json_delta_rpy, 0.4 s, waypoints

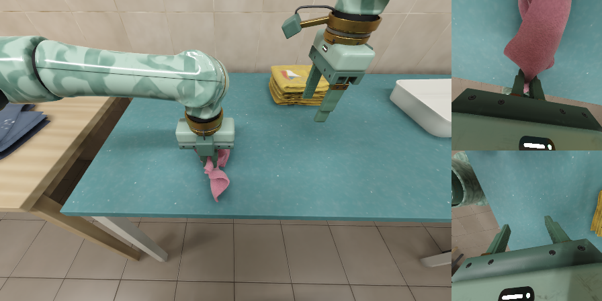R 542 -187 205, 1 1 -100, 100 0 1, 71. L 487 38 76, 1 0 -100, 0 -100 0, 11. Base. Head 0 49. Camera 224 0 419, 66 0 -75, 0 -100 0

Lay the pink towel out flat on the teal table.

{"right": {"position": {"x": -0.1, "y": 0.2, "z": 0.0}}, "left": {"position": {"x": 7.1, "y": 0.1, "z": 36.4}, "rotation": {"roll": 0.0, "pitch": 0.1, "yaw": 0.5}, "grip": 0.05}, "base": {"forward": -0.1, "left": 0.1, "turn_left": 0.0}, "head": {"pan": -0.1, "tilt": 0.0}}
